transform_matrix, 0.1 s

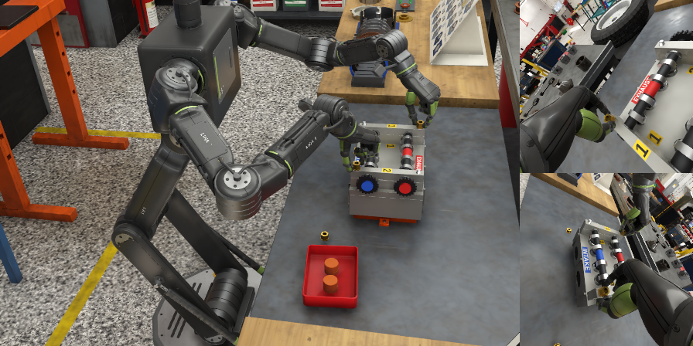R 447 -109 166, 0 -2 -100, 59 81 -2, 14, tips 15 26 124, 15 68 125, 6 43 74, -10 40 66, -21 39 59. L 598 108 167, 0 1 -100, -90 43 0, 3, tips 16 -34 123, 16 -61 125, 7 -44 65, -10 -40 58, -21 -40 52. Base. Camera 560 -1371 1026, -23 79 -57, 97 22 -7
right matrix: -0.808 0.589 -0.003 0.447 0.589 0.808 -0.017 -0.109 -0.008 -0.016 -1.000 0.166; gripper: 0.014; thumb: 0.015 0.026 0.124; index: 0.015 0.068 0.125; middle: 0.006 0.043 0.074; ring: -0.010 0.040 0.066; little: -0.021 0.039 0.059
left matrix: -0.431 -0.902 -0.002 0.598 -0.902 0.431 0.006 0.108 -0.005 0.005 -1.000 0.167; gripper: 0.003; thumb: 0.016 -0.034 0.123; index: 0.016 -0.061 0.125; middle: 0.007 -0.044 0.065; ring: -0.010 -0.040 0.058; little: -0.021 -0.040 0.052
base: 0.000 0.000 0.000

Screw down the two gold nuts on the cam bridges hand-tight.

right matrix: -0.978 0.209 0.003 0.449 0.209 0.978 -0.004 -0.109 -0.004 -0.004 -1.000 0.167; index: 0.016 0.067 0.125; middle: 0.006 0.044 0.075
left matrix: -0.766 -0.642 0.003 0.598 -0.642 0.766 -0.001 0.109 -0.001 -0.002 -1.000 0.166; gripper: 0.000; thumb: 0.016 -0.046 0.120; index: 0.018 -0.047 0.121; middle: 0.007 -0.045 0.063; ring: -0.011 -0.041 0.057; little: -0.021 -0.041 0.051
